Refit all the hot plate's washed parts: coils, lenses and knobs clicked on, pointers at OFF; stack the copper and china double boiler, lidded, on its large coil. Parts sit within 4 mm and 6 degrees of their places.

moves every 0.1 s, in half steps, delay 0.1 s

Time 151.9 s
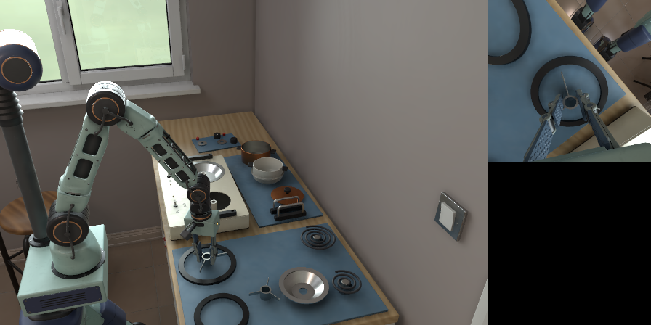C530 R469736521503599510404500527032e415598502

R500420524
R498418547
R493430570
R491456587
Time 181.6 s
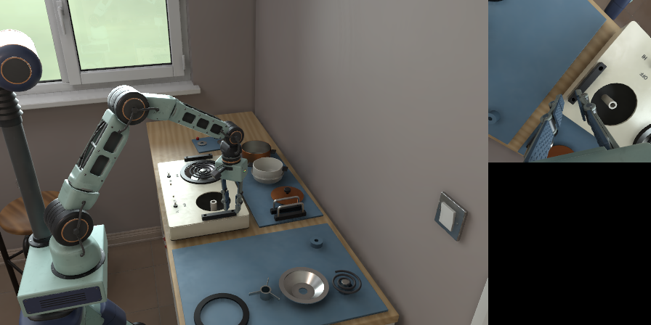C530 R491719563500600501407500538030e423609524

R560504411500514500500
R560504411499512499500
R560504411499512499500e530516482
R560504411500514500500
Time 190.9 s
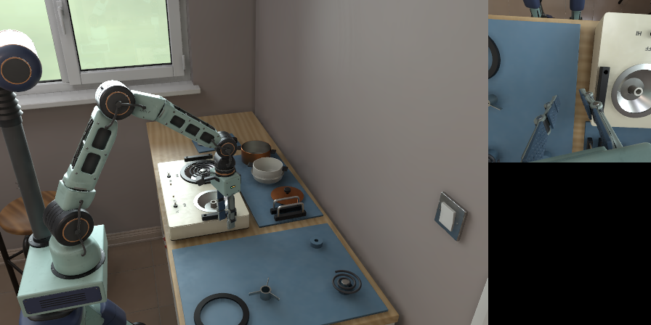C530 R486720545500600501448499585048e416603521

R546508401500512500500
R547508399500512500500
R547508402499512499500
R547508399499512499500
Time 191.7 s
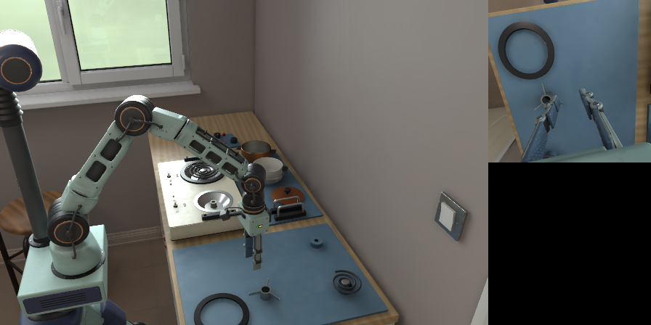C530 R507723501500600501464499593048e431609508

R537530422499512499500
R524540451499510499500
R508540483e523520505
R500524500e510510509
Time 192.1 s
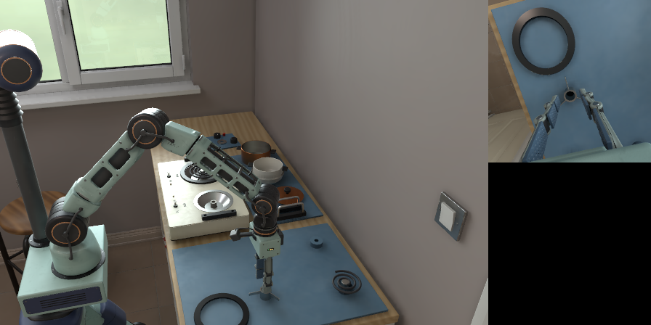C530 R514730487500600501471499596048e440615502

hold
hold
hold
hold
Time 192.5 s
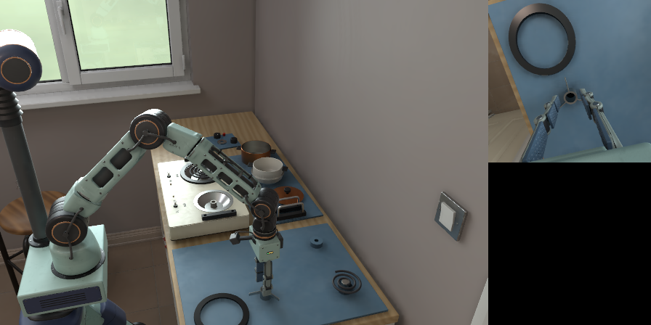C530 R514732487500600500471500596048e441616503

hold
R501512501
R501524501
R501530501
R500524500
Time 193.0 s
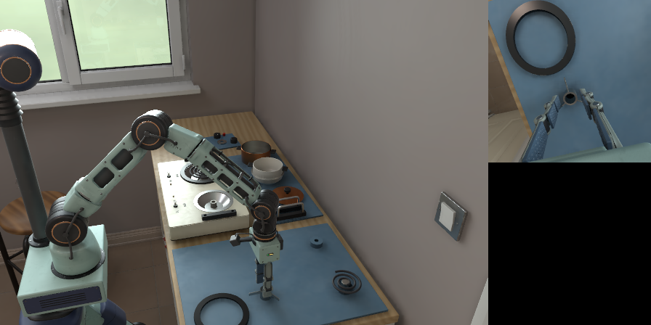C530 R514735487500600500471500596048e442617503

R500516500
hold
hold
R500498500500500500474
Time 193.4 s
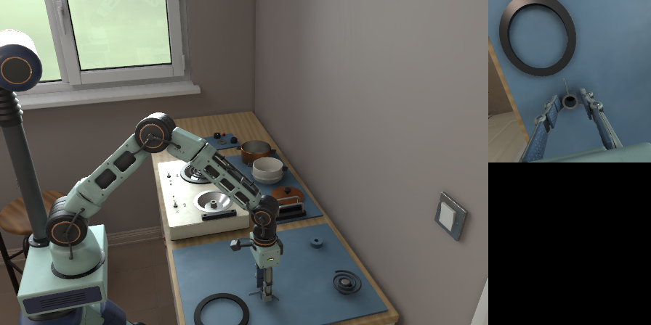C530 R514738487500600500471500596048e444619503

hold
hold
hold
hold
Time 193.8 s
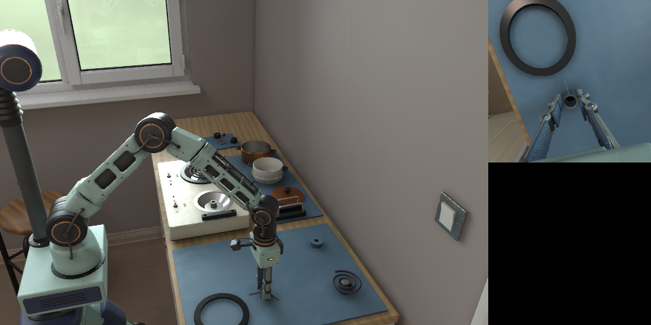C530 R514738487500600500471500596033e444619503

hold
hold
hold
R499480501500498500500
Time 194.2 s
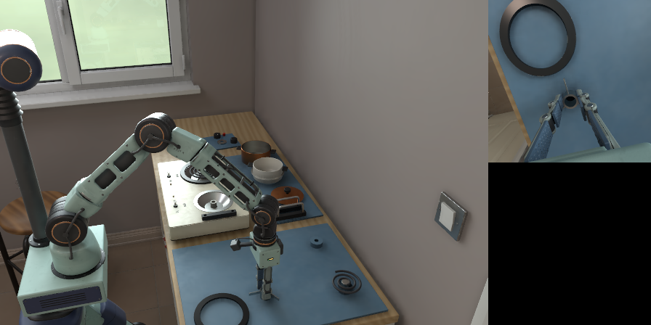C530 R514738487500600500471500596032e444619503

R496458507500494500500
R486444533500484500500
R476448562499476501500
R465460585499474501500
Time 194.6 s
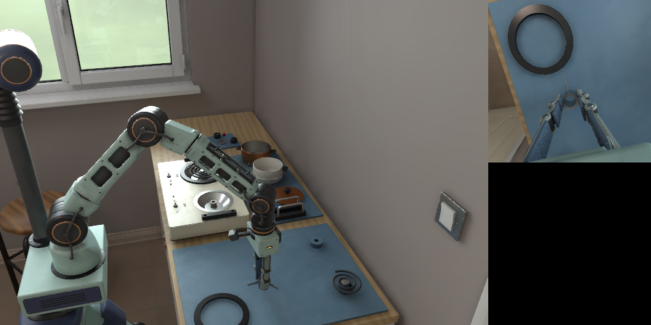C530 R512729492501600500463500593032e440614504

R460472596501476501500
R459480598501476501500
R457482602501476501500
R459482601500476500500
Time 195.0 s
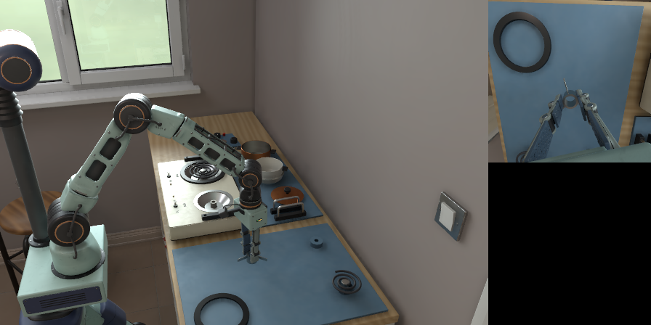C530 R503723513500600500446500584032e430608510

R459480604500476500500
R457480602500476503500
R457480602501476501500
R460482599500476500500
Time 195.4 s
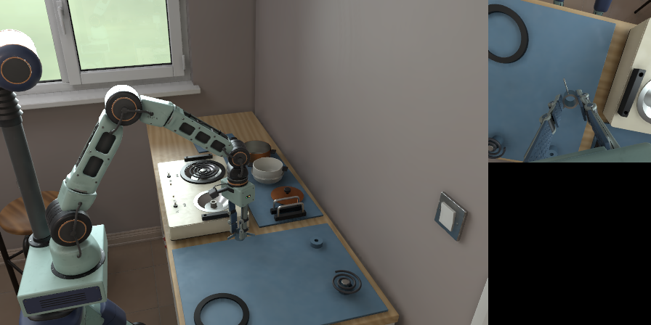C530 R493718538500600500430500572032e421604516

R459482598501476501500
R459482601501476501500e479500529
R460480599501478501500
R456480601500476500500
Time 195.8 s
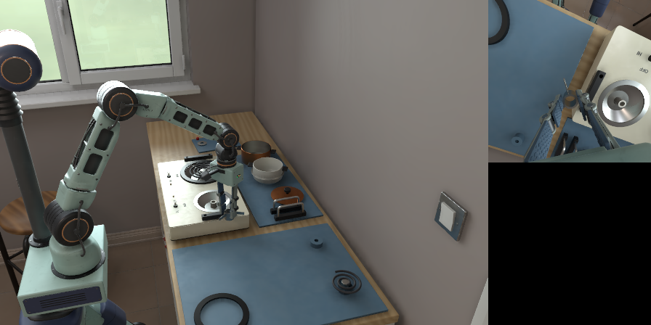C530 R485715557500600500420500559032e417604521

R457482599500476500500
R459484601501476501500
R461490598501474501500
R467520583501472499500
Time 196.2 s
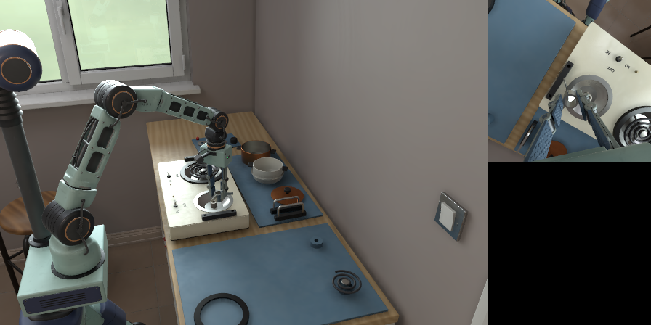C530 R475711579500600500410500543032e414605527

R471550563501472499500
R484558535501480501500
R496546513501490501500
R501524501503496500500
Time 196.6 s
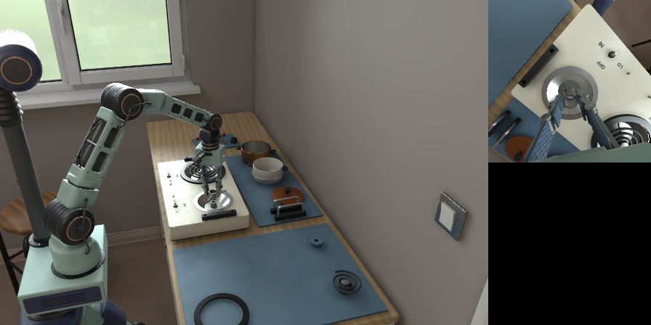C530 R470720591500600499404500527032e416610535

hold
R499500499
hold
hold
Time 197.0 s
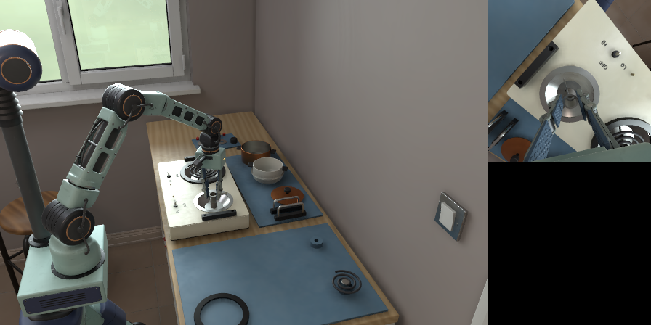C530 R470722591500600501404500526032e417611535

R500506500
R500512500
R500518500
R500520500
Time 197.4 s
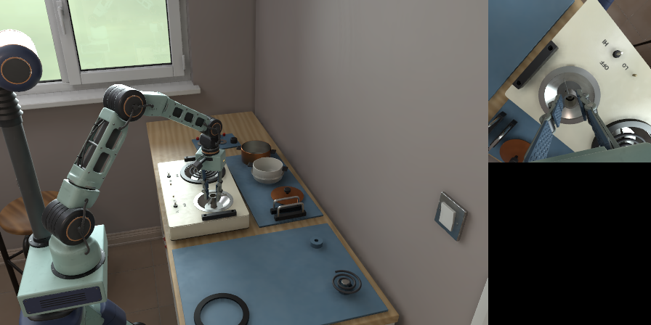C530 R470724591500600500404500526032e417611536

R500524500
R500524500
R500516500
hold
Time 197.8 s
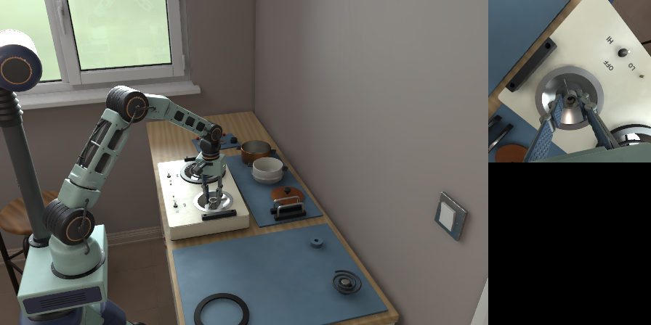C530 R470729591500600500404500526032e419613537

hold
R500502500500500500511
hold
hold
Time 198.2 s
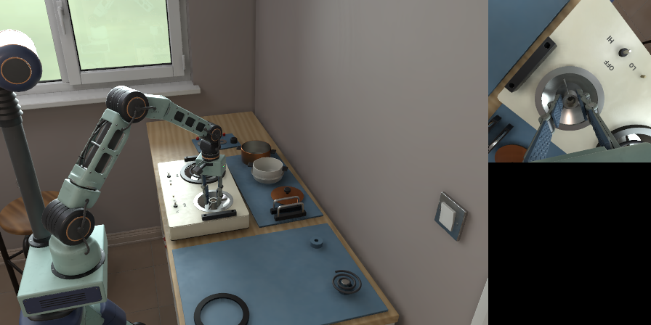C530 R471729591500600501404500526039e419613537

hold
R501490499
R501470499
R510450493503508500540
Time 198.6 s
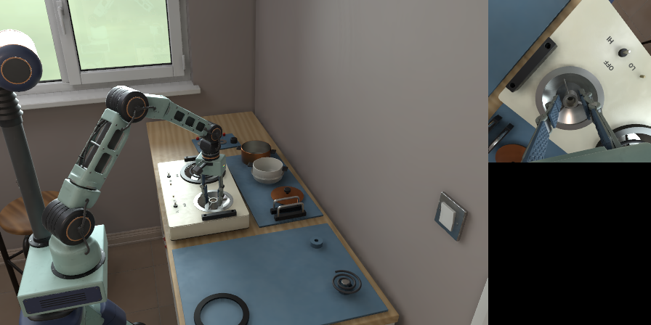C530 R471728591500600500404500526044e419613537

R525438479507518498540
R546448459508522497540
R564474439508522497540
R575500430507522498540e519498477
